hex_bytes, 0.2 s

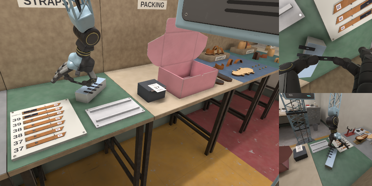R -289 391 779, -32 92 24, -95 -30 -9, 38, tips 0 -31 158, 30 105 171, 0 30 159, -30 106 171. Base. Camera 496, 3 49 87, 100 -5 0

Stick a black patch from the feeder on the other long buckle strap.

9C497C80479F81F71DD81800800800800800800800800800800800800800800800
